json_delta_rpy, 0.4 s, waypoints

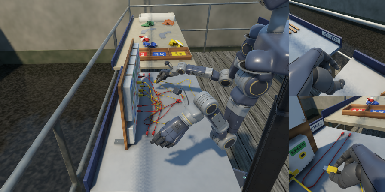R 677 -279 81, 55 36 -76, 58 -81 4, 4, tips 17 33 124, 16 59 125, 7 44 64, -10 42 57, -22 41 52. L 379 461 242, 61 -8 -79, -17 -98 -3, 15, tips 15 -26 124, 15 -68 126, 6 -44 74, -10 -40 66, -21 -39 59. Base. Camera 147 1010 809, 38 -76 -53, -90 -43 -3

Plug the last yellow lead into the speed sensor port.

{"right": {"position": {"x": 32.4, "y": 17.2, "z": 9.0}, "rotation": {"roll": -0.2, "pitch": 0.3, "yaw": -13.0}, "grip": 0.00, "thumb": {"thumb_x": 1.2, "thumb_y": 13.6, "thumb_z": -4.6}, "index": {"index_x": 2.4, "index_y": -13.6, "index_z": -5.6}, "middle": {"middle_x": -0.1, "middle_y": 0.4, "middle_z": -0.7}, "ring": {"ring_x": 0.0, "ring_y": 1.5, "ring_z": -0.9}, "little": {"little_x": 0.4, "little_y": 0.0, "little_z": -0.2}}, "left": {"position": {"x": 0.0, "y": 0.0, "z": 0.2}, "thumb": {"thumb_x": 0.2, "thumb_y": -0.1, "thumb_z": 0.0}, "index": {"index_x": -0.1, "index_y": 0.4, "index_z": 0.0}, "middle": {"middle_x": -0.4, "middle_y": 0.4, "middle_z": -0.5}, "ring": {"ring_x": -0.1, "ring_y": 0.1, "ring_z": -0.6}, "little": {"little_x": -0.6, "little_y": -0.1, "little_z": -0.5}}}
